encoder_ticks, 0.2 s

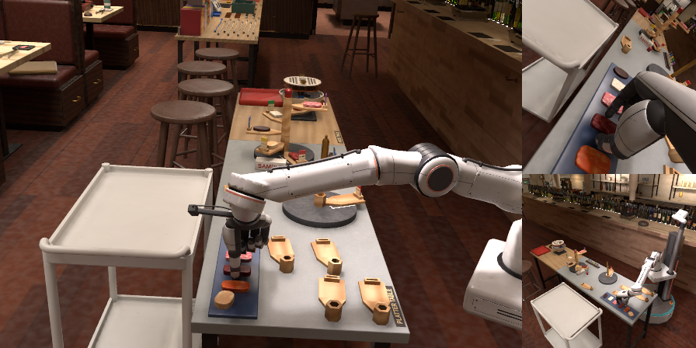R joints -44 66 34 -71 110 72, 690 415 33, 0 1 -100, 49 -87 0, 21, tips 21 37 177, 22 96 178, 9 62 105, -14 57 94, -30 55 85. Torso joints 413. Base. Camera 52 1447 789, 45 -80 -39, -86 -51 5
1552,2803,2430,1242,3295,2870,21,21,37,177,22,96,178,9,62,105,-14,57,94,-30,55,85,413,0,0,2048

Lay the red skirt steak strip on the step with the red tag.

1552,2807,2427,1242,3295,2870,21,21,36,177,21,97,178,9,61,105,-14,57,93,-30,55,84,413,0,0,2048
